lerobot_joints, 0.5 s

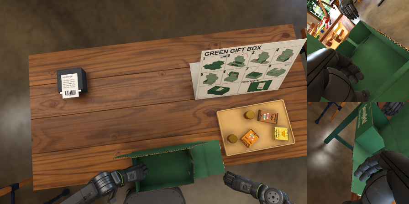R joints 25 94 -66 106 140 -34 -104, 345 -388 829, 14 1 -99, 31 95 5, 44, tips 12 11 104, 17 68 105, 3 68 105, -11 68 102, -23 70 92. L joints 58 40 -77 106 83 -50 -35, 444 23 876, 9 -9 -99, 1 100 -9, 18, tips 13 -26 103, 17 -56 105, 4 -58 105, -11 -56 102, -23 -58 92. Torso joints 730. Base. Camera 588 -64 1851, 16 -2 -99, -13 -99 0
{"right_j1.pos": 25.5, "right_j2.pos": 94.4, "right_j3.pos": -66.3, "right_j4.pos": 106.1, "right_j5.pos": 139.6, "right_j6.pos": -33.9, "right_j7.pos": -103.9, "right_grip.pos": 55, "right_thumb_x.pos": 12.4, "right_thumb_y.pos": 10.6, "right_thumb_z.pos": 104.3, "right_index_x.pos": 17.5, "right_index_y.pos": 67.5, "right_index_z.pos": 105.0, "right_middle_x.pos": 3.5, "right_middle_y.pos": 67.6, "right_middle_z.pos": 105.2, "right_ring_x.pos": -10.5, "right_ring_y.pos": 67.9, "right_ring_z.pos": 102.2, "right_little_x.pos": -23.3, "right_little_y.pos": 70.2, "right_little_z.pos": 91.9, "left_j1.pos": 58.2, "left_j2.pos": 39.9, "left_j3.pos": -77.1, "left_j4.pos": 106.3, "left_j5.pos": 83.0, "left_j6.pos": -49.6, "left_j7.pos": -35.2, "left_grip.pos": 23, "left_thumb_x.pos": 13.3, "left_thumb_y.pos": -25.7, "left_thumb_z.pos": 103.4, "left_index_x.pos": 17.3, "left_index_y.pos": -55.6, "left_index_z.pos": 104.7, "left_middle_x.pos": 3.6, "left_middle_y.pos": -57.6, "left_middle_z.pos": 104.7, "left_ring_x.pos": -10.8, "left_ring_y.pos": -56.2, "left_ring_z.pos": 102.4, "left_little_x.pos": -23.5, "left_little_y.pos": -58.1, "left_little_z.pos": 91.9, "t1.pos": 730.2, "forward.pos": 0.0, "left.pos": 0.0, "turn_left.pos": 0.0}

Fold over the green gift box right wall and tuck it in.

{"right_j1.pos": 23.5, "right_j2.pos": 97.0, "right_j3.pos": -70.7, "right_j4.pos": 96.6, "right_j5.pos": 149.1, "right_j6.pos": -40.9, "right_j7.pos": -109.9, "right_grip.pos": 100, "right_thumb_x.pos": 12.3, "right_thumb_y.pos": -15.3, "right_thumb_z.pos": 100.6, "right_index_x.pos": 17.5, "right_index_y.pos": 91.4, "right_index_z.pos": 102.7, "right_middle_x.pos": 3.4, "right_middle_y.pos": 93.2, "right_middle_z.pos": 103.4, "right_ring_x.pos": -10.5, "right_ring_y.pos": 92.1, "right_ring_z.pos": 100.4, "right_little_x.pos": -23.3, "right_little_y.pos": 89.7, "right_little_z.pos": 84.3, "left_j1.pos": 56.5, "left_j2.pos": 25.1, "left_j3.pos": -84.8, "left_j4.pos": 94.8, "left_j5.pos": 67.9, "left_j6.pos": -46.5, "left_j7.pos": -26.2, "left_grip.pos": 14, "left_thumb_x.pos": 13.1, "left_thumb_y.pos": -30.9, "left_thumb_z.pos": 102.7, "left_index_x.pos": 17.4, "left_index_y.pos": -51.6, "left_index_z.pos": 104.7, "left_middle_x.pos": 3.7, "left_middle_y.pos": -55.2, "left_middle_z.pos": 104.9, "left_ring_x.pos": -10.8, "left_ring_y.pos": -52.5, "left_ring_z.pos": 102.4, "left_little_x.pos": -23.5, "left_little_y.pos": -55.2, "left_little_z.pos": 91.9, "t1.pos": 729.5, "forward.pos": 0.0, "left.pos": 0.0, "turn_left.pos": 0.0}
